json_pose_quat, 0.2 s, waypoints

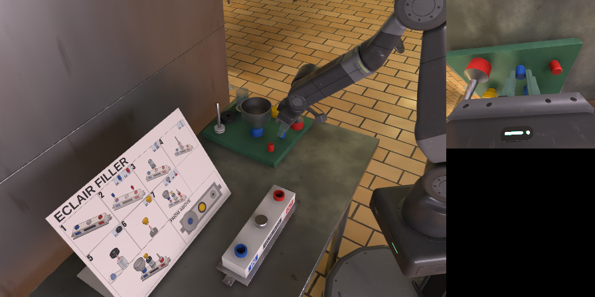R 407 -329 907, 24 -22 -95, 68 74 0, 19. Camera 625 575 1668, -2 -74 -67, -99 8 -7
{"arm": {"position": [0.407, -0.329, 0.907], "rotation": [0.152, 0.357, 0.920, -0.059], "gripper": 0.019}}

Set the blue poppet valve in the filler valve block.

{"arm": {"position": [0.408, -0.327, 0.933], "gripper": 0.016}}
